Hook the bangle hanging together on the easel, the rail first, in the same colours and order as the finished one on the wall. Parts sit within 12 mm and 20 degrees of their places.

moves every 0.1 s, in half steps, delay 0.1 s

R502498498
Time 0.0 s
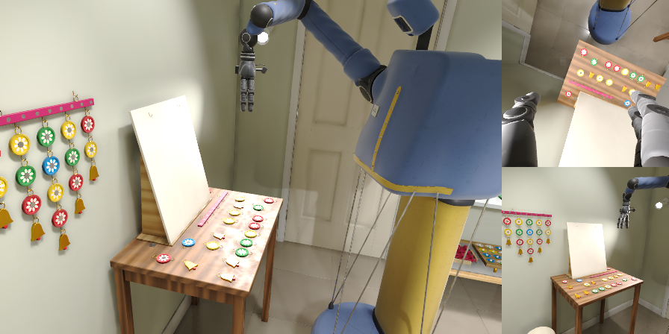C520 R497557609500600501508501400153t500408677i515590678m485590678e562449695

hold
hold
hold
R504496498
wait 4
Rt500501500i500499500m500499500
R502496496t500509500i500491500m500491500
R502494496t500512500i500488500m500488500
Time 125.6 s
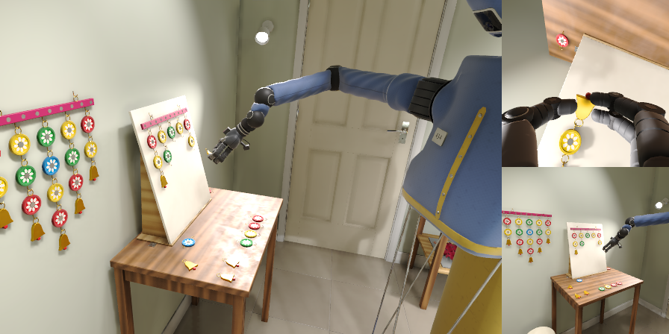C520 R460615601428567519494520402020t500476659i515516659m485521661e604529654

R472500505502500514500e498506500
R484502502
R492500500t500508496i500496498m500490495
Rt500506497i500497498m500492496
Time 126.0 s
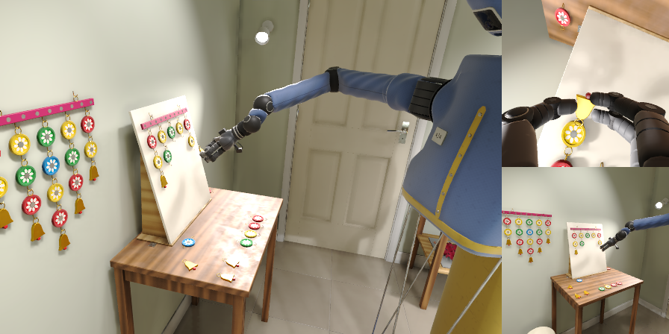C520 R455614602423561520492521403020t500476659i515516659m485521661e603529654

R500498498
hold
R502496498
hold
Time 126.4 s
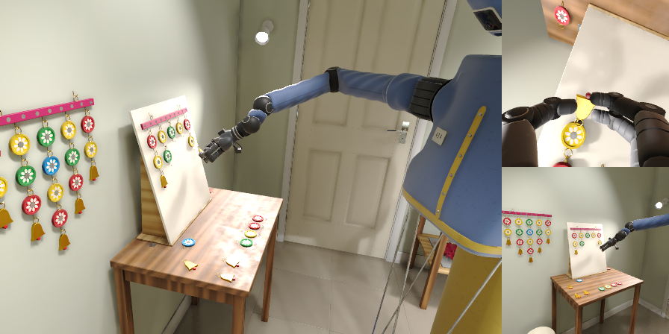C520 R454615602423560519492521403020t500476659i515516659m485521661e603529654

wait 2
R496500498500500504500
R488502500500500508500
R486502500t500507496i500496498m500491495
R488502500502498504500t500507497i500497498m500491496
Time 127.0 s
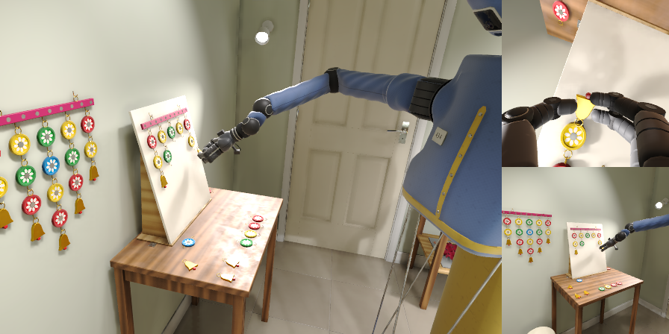C520 R452616603421558520491521403020t500476659i515516659m485521661e603530654

R490500500
R492500500500500502500
R494502500500500506500
R496504498502500510500
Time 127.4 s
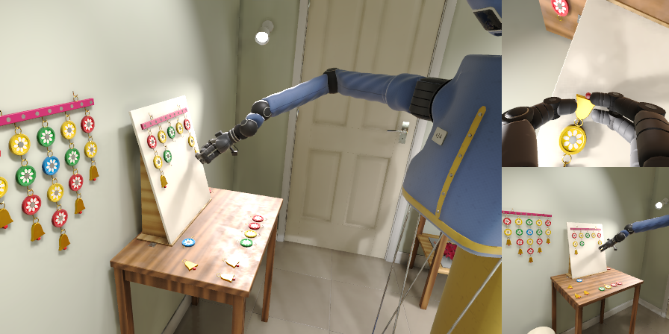C520 R449617603419556520491521403020t500476659i515516658m485521661e602531653

R496506500504500514500t500507496i500496498
R496506498504500520500i500497499
R496506500504500522500
R498506500504500522500t500509496i500496498m500490495
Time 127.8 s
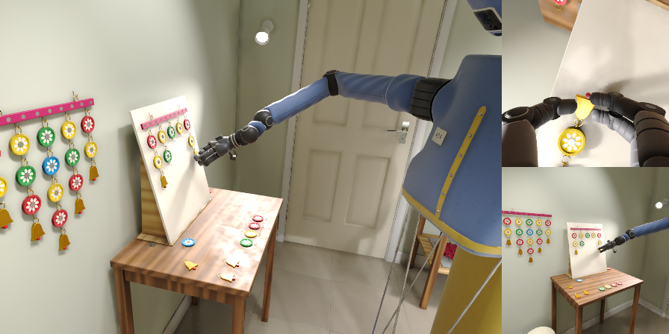C520 R448619603414547521489523403020t500476659i515516659m485521661e602533654

R500506500504500520500t500510495i500495497
R502506498504500516500i500494497m500489494
R502502498t500512494i500492497m500487494e492502496
Rt500510495i500494498m500488495
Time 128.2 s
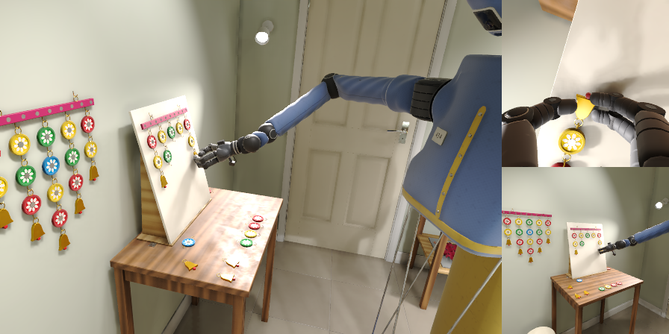C520 R447620604410536523486525404020t500476659i515516658m485521661e602537653

Rt500508497i500495499m500490496
R504498498t500508496
Rt500506497i500497499m500493497
Rt500502499i500499499m500498499
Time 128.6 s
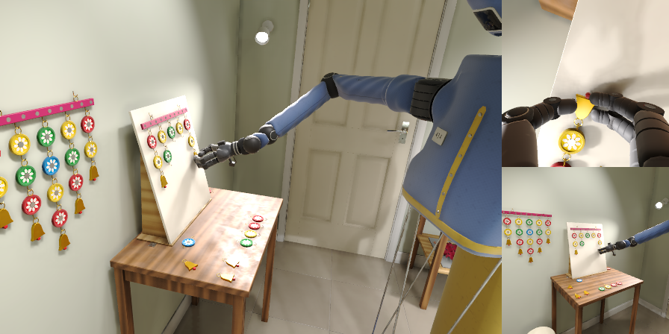C520 R447620604409535523486524404020t500476659i515515659m485520661e602536653

R504498498t500499500i500501500m500501500
Rt500498500i500503500m500503500
R506496496t500496500i500504500m500504500
R514492494i500508500m500505499
